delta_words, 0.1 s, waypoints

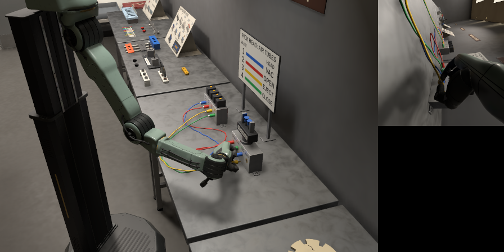R 158 931 1189, 63 68 37, -26 -26 93, 3, tips 22 40 128, 25 70 131, 8 54 76, -14 52 67. Base. Camera 1862, -2 53 85, 100 4 0

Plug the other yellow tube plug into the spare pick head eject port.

R right 9 down 3 away 4 tipnear 1 cw 1 close 3t501509496i501491495m500499501r500500500 B500500500
